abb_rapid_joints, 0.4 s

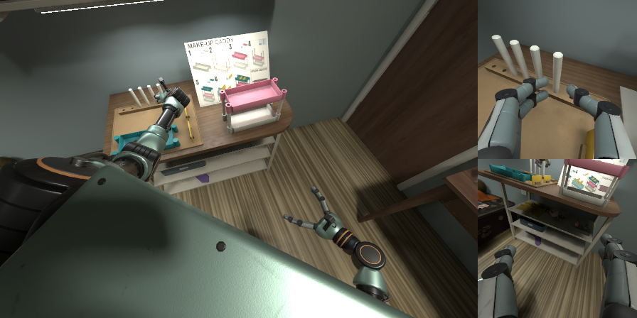R joints -24 12 108 81 -57 -9, 386 -99 36, 46 82 -35, 89 -40 23, 126, tips 0 -75 146, 12 74 147, -12 74 147. L joints 25 30 60 -29 -55 160, 610 677 102, 39 80 -46, 90 -43 0, 27, tips 0 23 146, 12 -22 147, -12 -22 147. Torso joints 711. Base. Camera 114 30 677, 47 22 -86, 43 -90 0
T_ROB_R: MoveAbsJ [-24.3,12.4,108.2,81.3,-56.9,-8.7], vmax, fine, tool0;
T_ROB_R: g_MoveTo 126.1;
T_ROB_R: Set_thumb [0.0,-74.9,145.6];
T_ROB_R: Set_index [11.5,73.6,146.7];
T_ROB_R: Set_middle [-11.5,73.6,146.7];
T_ROB_L: MoveAbsJ [25.5,30.1,60.3,-29.1,-54.6,159.6], vmax, fine, tool0;
T_ROB_L: g_MoveTo 27.4;
T_ROB_L: Set_thumb [0.0,22.8,145.5];
T_ROB_L: Set_index [11.5,-21.6,146.9];
T_ROB_L: Set_middle [-11.5,-21.7,146.5];
Set_torso [711.4];
Set_base [0.0,0.0,0.0];

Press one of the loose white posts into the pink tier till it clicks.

T_ROB_R: MoveAbsJ [-24.2,12.4,108.1,81.3,-56.9,-8.7], vmax, fine, tool0;
T_ROB_L: MoveAbsJ [31.1,29.8,49.4,-31.8,-49.1,161.1], vmax, fine, tool0;
T_ROB_L: g_MoveTo 27.6;
T_ROB_L: Set_thumb [0.0,23.1,145.6];
T_ROB_L: Set_index [11.5,-21.5,147.0];
T_ROB_L: Set_middle [-11.5,-21.7,147.0];
Set_base [0.1,0.1,0.0];
